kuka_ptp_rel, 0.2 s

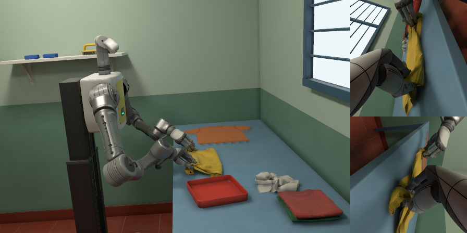R joints 14 52 -67 129 -14 -37 -8, 468 -114 833, 77 -1 -64, 1 100 0, 0, tips 18 45 132, 25 60 135, 6 61 135, -11 56 132. L joints -2 52 -48 127 -13 -26 7, 476 181 833, 67 0 -74, -31 91 -28, 0, tips 18 -45 133, 24 -61 135, 6 -61 135, -11 -56 131. Torso joints 751. Base. Camera 406 -1787 1482, 0 98 -22, 100 -1 -7

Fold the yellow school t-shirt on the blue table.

R: PTP_REL {A1 0.27, A2 0.68, A3 -0.05, A4 0.30, A5 0.82, A6 0.11, A7 0.14}
R: GRIP(16.3)
R: SET_thumb({thumb_x -3.0, thumb_y -27.0, thumb_z 6.0})
R: SET_index({index_x 1.5, index_y 23.5, index_z 4.2})
R: SET_middle({middle_x 0.2, middle_y 19.7, middle_z 2.7})
R: SET_ring({ring_x 0.0, ring_y 16.2, ring_z 1.0})
L: PTP_REL {A1 0.30, A2 0.72, A3 -0.14, A4 0.38, A5 0.76, A6 -0.24, A7 0.31}
L: GRIP(12.3)
L: SET_thumb({thumb_x -3.9, thumb_y 26.7, thumb_z 5.9})
L: SET_index({index_x 2.1, index_y -21.4, index_z 3.4})
L: SET_middle({middle_x -0.5, middle_y -16.9, middle_z 2.6})
L: SET_ring({ring_x 0.0, ring_y -19.1, ring_z 1.0})
